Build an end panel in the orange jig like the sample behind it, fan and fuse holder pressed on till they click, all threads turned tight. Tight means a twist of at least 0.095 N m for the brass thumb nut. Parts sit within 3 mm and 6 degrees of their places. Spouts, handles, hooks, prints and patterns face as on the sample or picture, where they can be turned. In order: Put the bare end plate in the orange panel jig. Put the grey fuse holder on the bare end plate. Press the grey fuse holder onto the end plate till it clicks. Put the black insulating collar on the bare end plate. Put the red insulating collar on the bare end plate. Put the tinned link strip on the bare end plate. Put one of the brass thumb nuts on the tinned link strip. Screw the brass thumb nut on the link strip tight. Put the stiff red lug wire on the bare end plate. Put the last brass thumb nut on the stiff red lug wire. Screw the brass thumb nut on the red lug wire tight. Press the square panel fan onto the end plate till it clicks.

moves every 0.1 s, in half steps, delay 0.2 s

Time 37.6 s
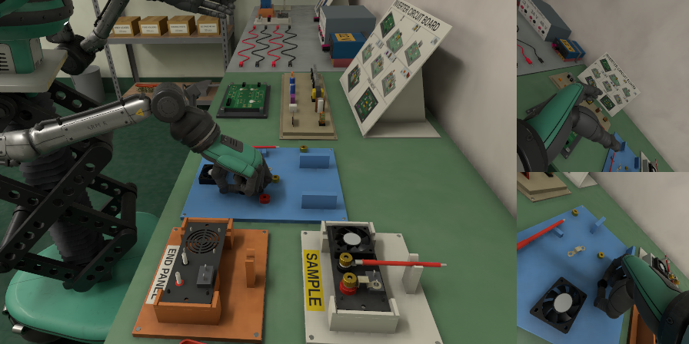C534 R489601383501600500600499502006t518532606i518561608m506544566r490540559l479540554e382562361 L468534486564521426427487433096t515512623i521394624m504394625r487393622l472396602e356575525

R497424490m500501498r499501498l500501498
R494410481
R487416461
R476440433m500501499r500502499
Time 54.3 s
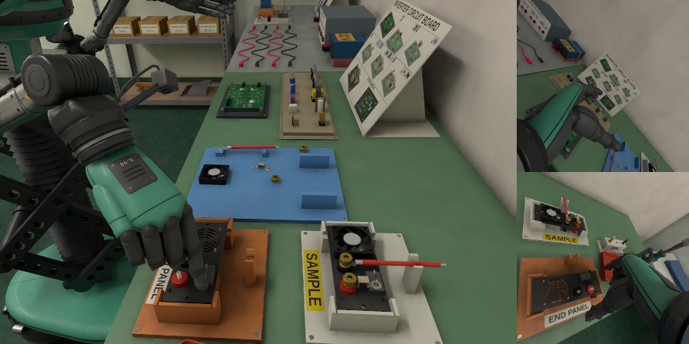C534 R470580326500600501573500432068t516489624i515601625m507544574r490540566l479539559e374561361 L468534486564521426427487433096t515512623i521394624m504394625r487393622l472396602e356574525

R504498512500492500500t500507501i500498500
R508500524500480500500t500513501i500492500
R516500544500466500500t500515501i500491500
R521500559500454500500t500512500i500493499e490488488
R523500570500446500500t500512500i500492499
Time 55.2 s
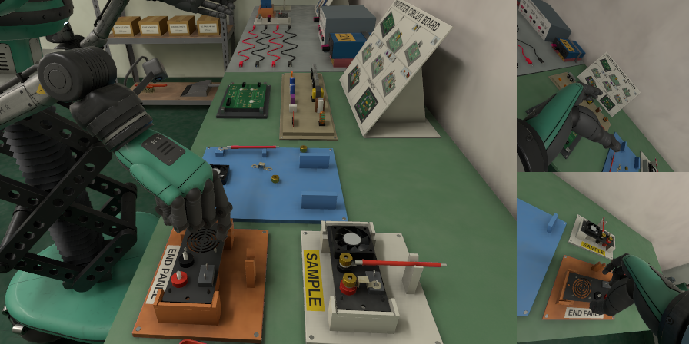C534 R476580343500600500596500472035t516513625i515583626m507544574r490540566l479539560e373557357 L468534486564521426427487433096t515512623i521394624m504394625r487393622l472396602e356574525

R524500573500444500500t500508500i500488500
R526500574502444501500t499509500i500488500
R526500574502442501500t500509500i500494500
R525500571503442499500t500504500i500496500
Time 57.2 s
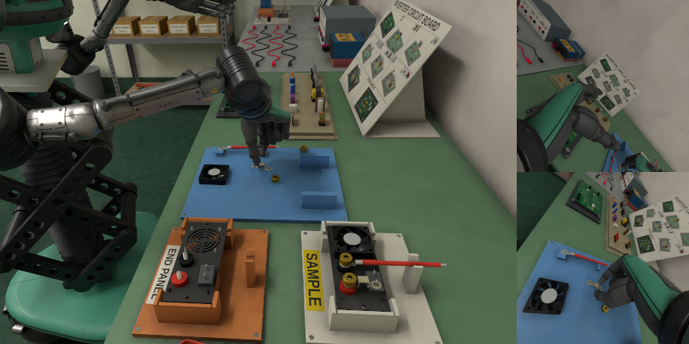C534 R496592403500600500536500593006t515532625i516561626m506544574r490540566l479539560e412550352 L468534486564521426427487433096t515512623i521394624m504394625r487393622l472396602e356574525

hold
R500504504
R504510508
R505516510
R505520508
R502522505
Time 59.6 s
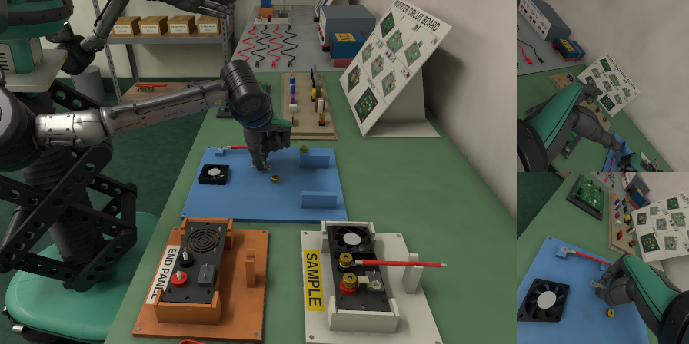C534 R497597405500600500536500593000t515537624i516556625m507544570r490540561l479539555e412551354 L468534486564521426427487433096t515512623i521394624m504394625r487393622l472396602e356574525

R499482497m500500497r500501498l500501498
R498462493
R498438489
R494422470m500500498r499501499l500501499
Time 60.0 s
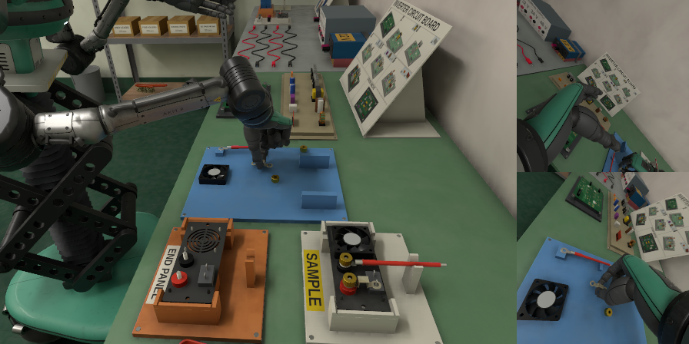C534 R497595404500600500536500593000t515537624i516556625m507544567r490540559l479540553e412551353 L468534486564521426427487433096t515512623i521394624m504394625r487393622l472396602e356574525

R484422445502496501500
R475444418502490501500
R471472400500486500500
R468492390500486500500
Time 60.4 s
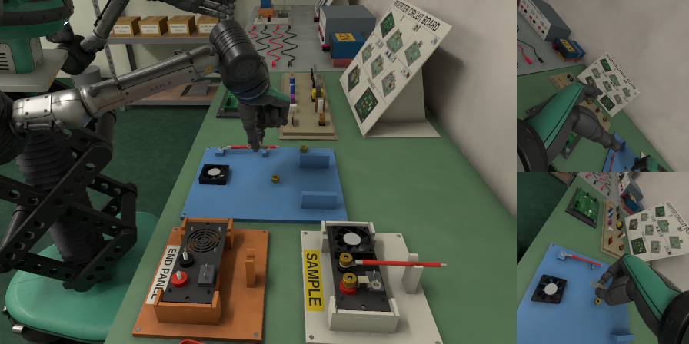C534 R494579394501600501534499594000t515537624i516556625m507544564r490541558l479541552e410544347 L468534486564521426427487433096t515512623i521394624m504394625r487393622l472396602e356574525

R470500386500486500500
R468502386499486502500
R468500386499484502500
R468500386499484502500
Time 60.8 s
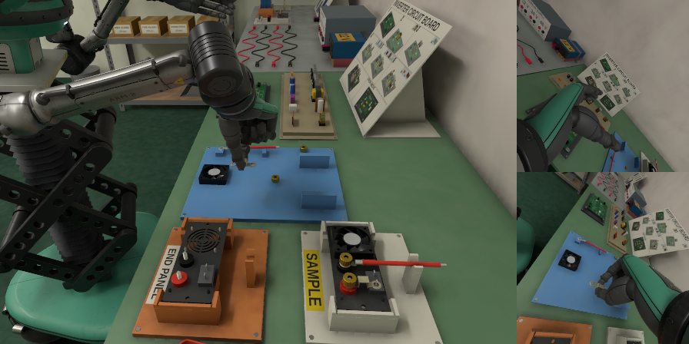C534 R489578374501600501526499597000t515537624i516556625m507544564r490541558l479541552e404542344 L468534486564521426427487433096t515512623i521394624m504394625r487393622l472396602e356574525

R468502386499484502500
R468502386497486501500
R468502386498486499500
R469508394499486502500
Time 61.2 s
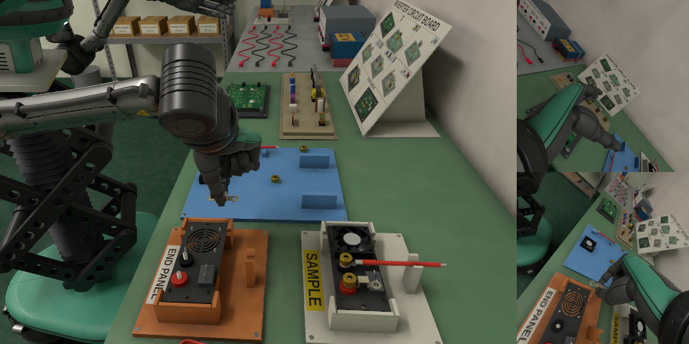C534 R481578349501600501514499599000t515537624i516556625m507544564r490541558l479541552e401538341 L468534486564521426427487433096t515512623i521394624m504394625r487393622l472396602e356574525

R472518409499490502500
R479524430497494501500
R485526454
R492518476
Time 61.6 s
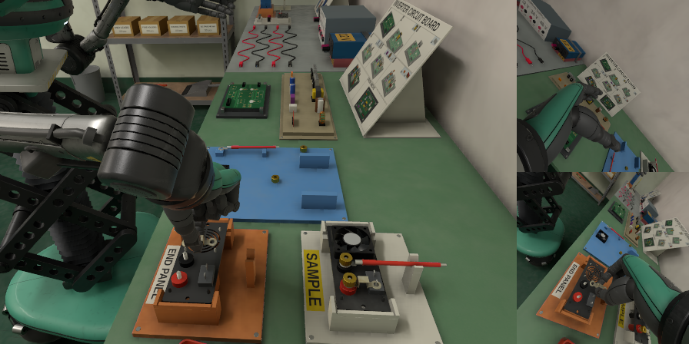C534 R477580331501600502508498600000t515537624i516556625m507544564r490541558l479541552e403535339 L468534486564521426427487433096t515512623i521394624m504394625r487393622l472396602e356574525

R497510490
hold
hold
hold
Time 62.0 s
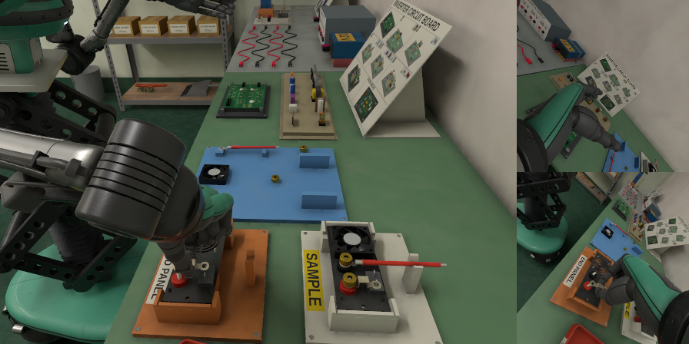C534 R475583327501600501507499600000t515537624i516556625m507544564r490541558l479541552e404534339 L468534486564521426427487433096t515512623i521394624m504394625r487393622l472396602e356574525

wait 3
R499502504477506504500
R500506506456512509500
R500504506463510508500
R501502503
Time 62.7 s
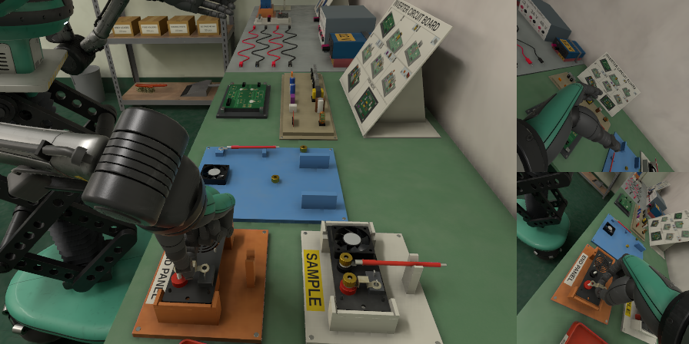C534 R475584327497599486510514598000t515537624i516556625m507544564r490541558l479541552e401534338 L468534486564521426427487433096t515512623i521394624m504394625r487393622l472396602e356574525

R500502500
hold
R500502500
hold
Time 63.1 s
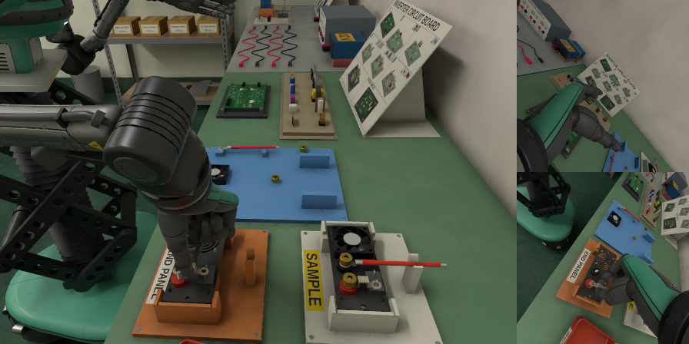C534 R475584327496598479512521597000t515537624i516556625m507544564r490541558l479541552e400534338 L468534486564521426427487433096t515512623i521394624m504394625r487393622l472396602e356574525

R499500502
R497500501
hold
R500500500
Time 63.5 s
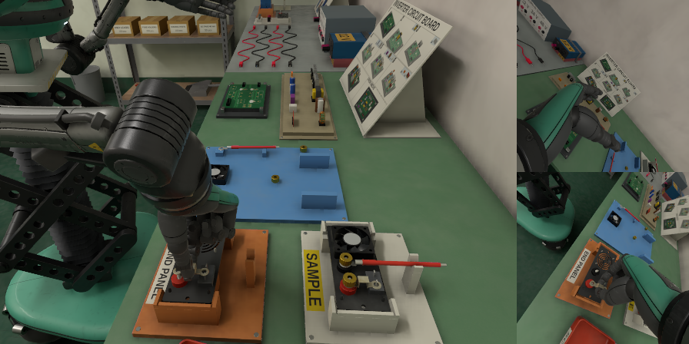C534 R475585327496598479512521597000t515537624i516556625m507544564r490541558l479541552e400534338 L468534486564521426427487433096t515512623i521394624m504394625r487393622l472396602e356574525

R503500499
R504500500
hold
R500500500
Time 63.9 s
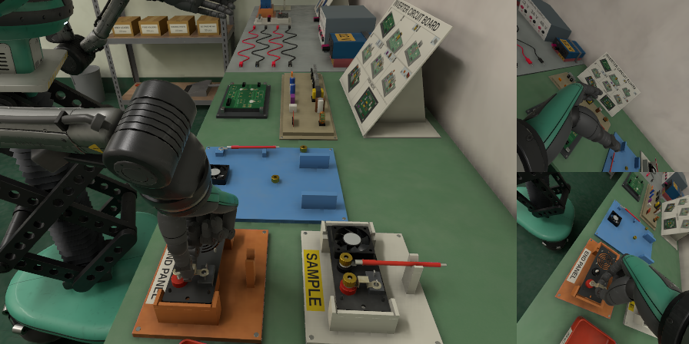C534 R475585327496598479512521597000t515537624i516556625m507544564r490541558l479541552e400534338 L468534486564521426427487433096t515512623i521394624m504394625r487393622l472396602e356574525

R498504499
R497506501
R497508501
R498508499
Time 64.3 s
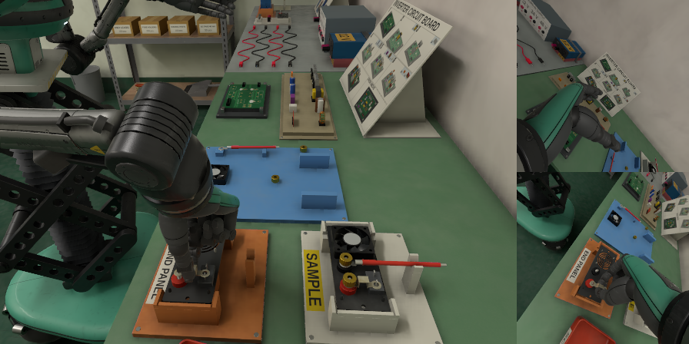C534 R475586327496598480512521597000t515537624i516556625m507544564r490541558l479541552e400534338 L468534486564521426427487433096t515512623i521394624m504394625r487393622l472396602e356574525

R500506500
R500504500
hold
hold
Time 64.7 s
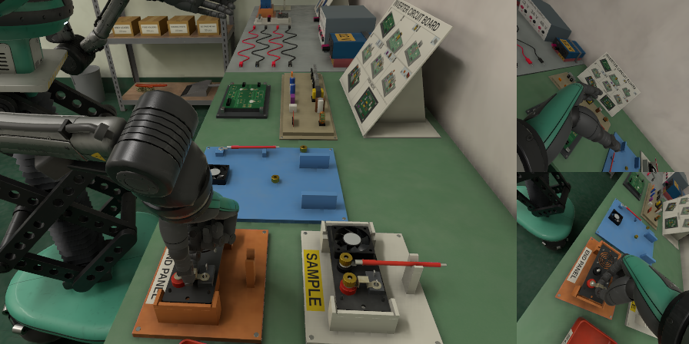C534 R475587327496598480512521597000t515537624i516556625m507544564r490541558l479541552e400534338 L468534486564521426427487433096t515512623i521394624m504394625r487393622l472396602e356574525

hold
Rt501504499i501496499
Rt501500500i500499500
Rt500499500i500501500
Rt500498500i500501500
Rt500498500i500502500
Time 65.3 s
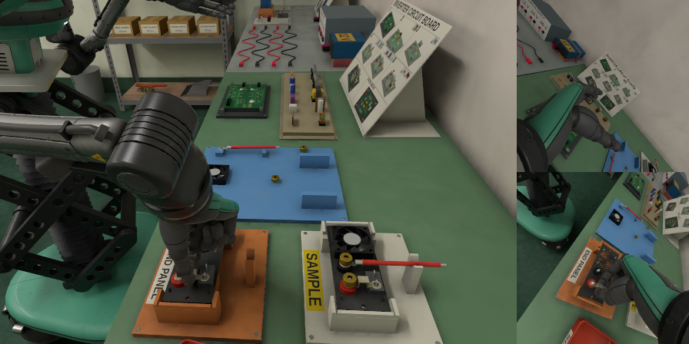C534 R475587327496598480512521597000t515535625i516556626m507544564r490541558l479541552e400534338 L468534486564521426427487433096t515512623i521394624m504394625r487393622l472396602e356574525

Rt500498500i500503500
Ri499503500
Rm500500502r500500502l500499502
Rm500497504r500500504
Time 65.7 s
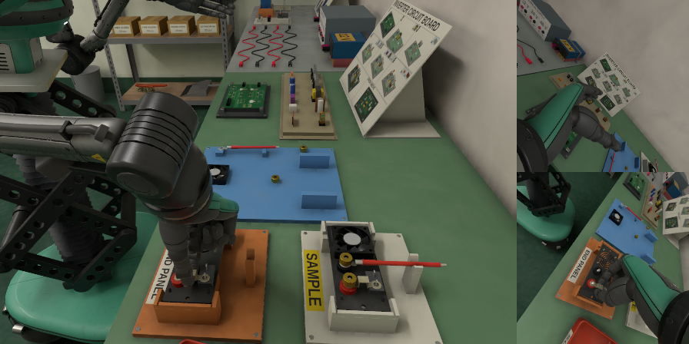C534 R475587327496598480512521597004t515533625i516559626m507544564r490541558l479541552e400534338 L468534486564521426427487433096t515512623i521394624m504394625r487393622l472396602e356574525

Rm500499507r500499503l500499505
Rm500501505r500500502
Rm500501503r500500502l501499504
Rm499500502r500500502
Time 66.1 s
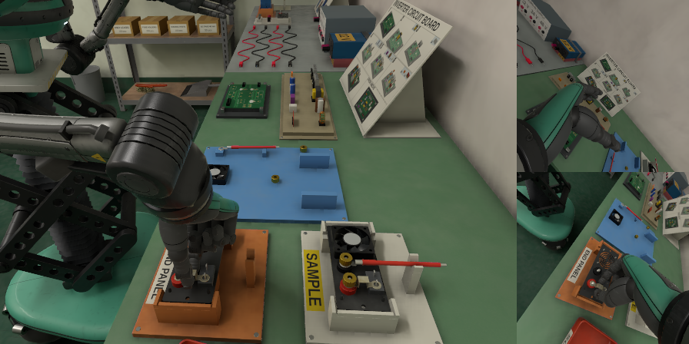C534 R475587327496598480512521597004t515533625i515560626m507542570r490541561l478540556e400534338 L468534486564521426427487433096t515512623i521394624m504394625r487393622l472396602e356574525

Rm499500502r500500502
Rm500500502r500500502l500500501
R501494503t500496500i500504500m500501502r500500502
R504484508
R512472526m500500501
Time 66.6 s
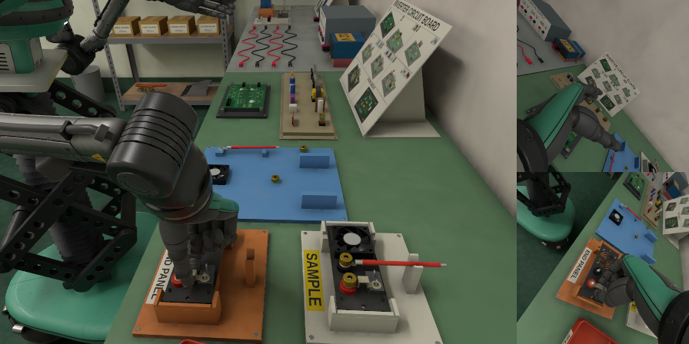C534 R475587327496598480512521597004t515533625i515560626m506543573r490541564l479539559e400534338 L468534486564521426427487433096t515512623i521394624m504394625r487393622l472396602e356574525

R523464547503498499500r500499501
R535468571504498500500e518488498
R545482591507498498500
R550494602507498498500
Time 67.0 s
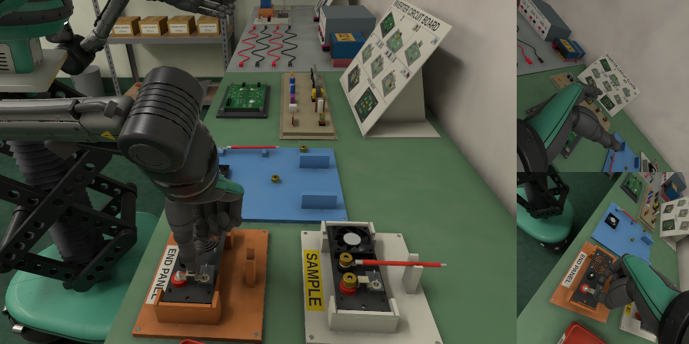C534 R477582332496598480512520597010t515529625i516564626m506544575r490541565l478539559e401534338 L468534486564521426427487433096t515512623i521394624m504394625r487393622l472396602e356574525

R552498607510498497500
R554498608510498497500
R554500608510498497500
R553500605510498497500
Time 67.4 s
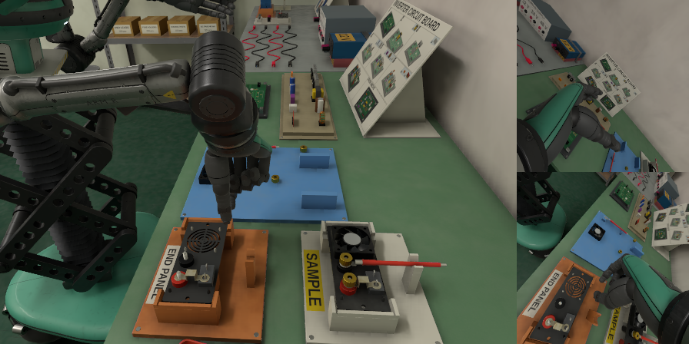C534 R488580354497599485510515598010t515529625i516564626m506544575r490540566l478539559e410533340 L468534486564521426427487433096t515512623i521394624m504394625r487393622l472396602e356574525

R552500607510498497500
R554500608510498497500
R554500608510498497500
R554500608510498497500
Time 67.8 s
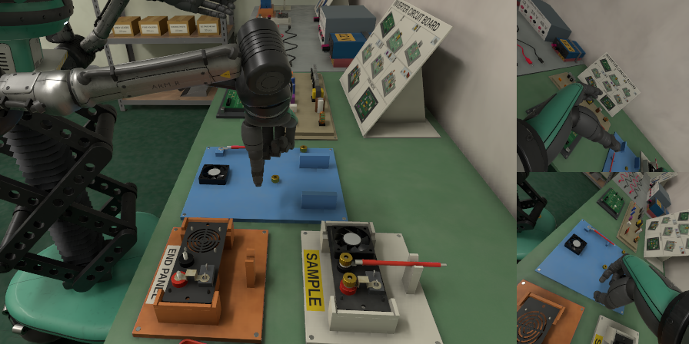C534 R499580376498600490508510599010t515529625i516564626m506544575r490540566l478539559e421537347 L468534486564521426427487433096t515512623i521394624m504394625r487393622l472396602e356574525

R552500607510498497500
R552504607508498496500
R551512604508498496500
R544526593507498498500
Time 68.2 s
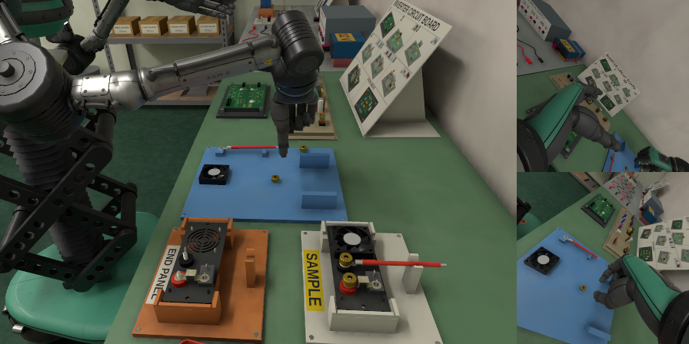C534 R508580395499600496507504600010t515529625i516564626m506544575r490540566l478539559e430541356 L468534486564521426427487433096t515512623i521394624m504394625r487393622l472396602e356574525

R536544575
R524550551
R513542528501500498500
R506526513
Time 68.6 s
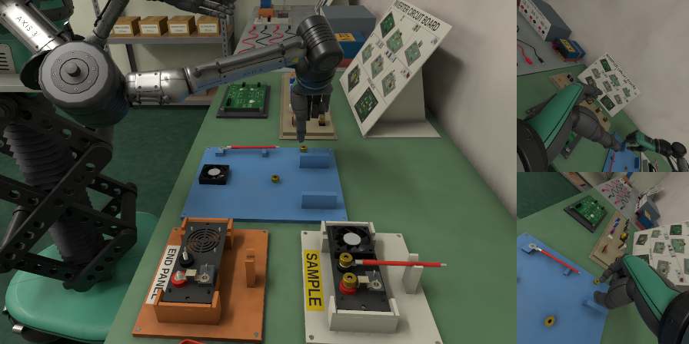C534 R518587415499600500506500600010t515529625i516564626m506544575r490540566l478539559e441545372 L468534486564521426427487433096t515512623i521394624m504394625r487393622l472396602e356574525

hold
hold
hold
hold
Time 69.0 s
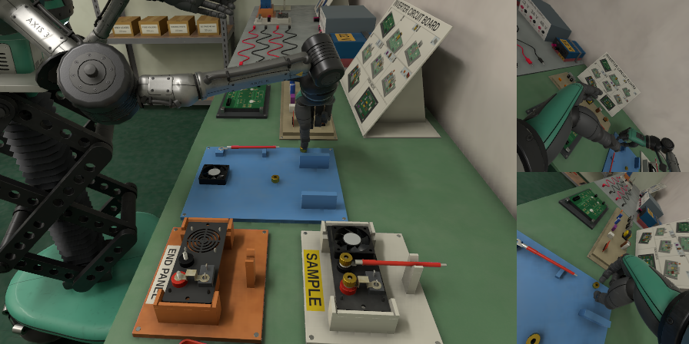C534 R519591418500600500506500600010t515529625i516564626m506544575r490540566l478539559e441545374 L468534486564521426427487433096t515512623i521394624m504394625r487393622l472396602e356574525

hold
R500504504
R501510509
R500518511
R501522509
R500522504
